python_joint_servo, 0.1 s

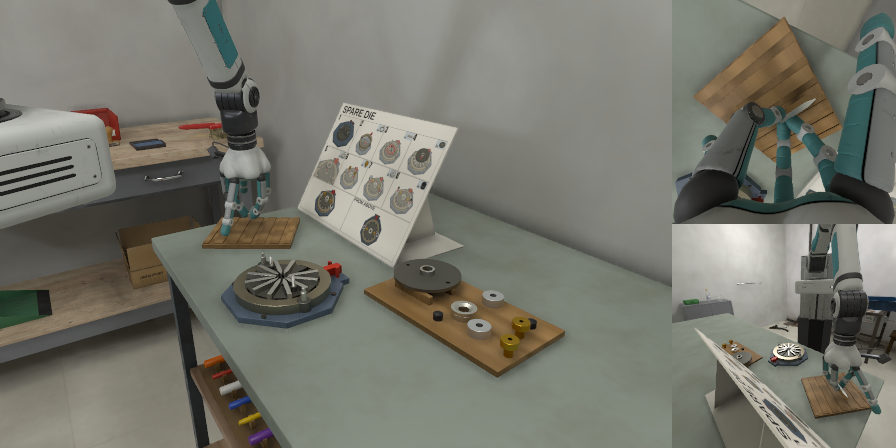R joints -17 59 85 3 30 73, 643 191 50, 7 5 -100, 53 -85 0, 5, tips 0 -10 146, 105 -34 136, 6 8 147, -6 8 147, -99 -32 140. Torso joints 856. Base. Camera -108 -552 433, 76 53 -37, 56 -83 -3
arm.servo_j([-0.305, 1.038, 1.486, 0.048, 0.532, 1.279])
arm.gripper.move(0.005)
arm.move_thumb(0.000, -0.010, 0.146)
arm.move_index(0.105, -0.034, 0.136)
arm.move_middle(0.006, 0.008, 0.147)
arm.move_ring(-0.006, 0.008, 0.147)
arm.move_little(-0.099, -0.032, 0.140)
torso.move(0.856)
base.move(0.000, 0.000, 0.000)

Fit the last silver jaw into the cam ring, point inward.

arm.servo_j([-0.250, 0.953, 1.602, 0.064, 0.519, 0.970])
arm.gripper.move(0.000)
arm.move_thumb(0.000, 0.002, 0.139)
arm.move_index(0.099, -0.032, 0.140)
arm.move_middle(-0.001, -0.001, 0.140)
arm.move_ring(0.001, -0.001, 0.140)
arm.move_little(-0.101, -0.033, 0.139)
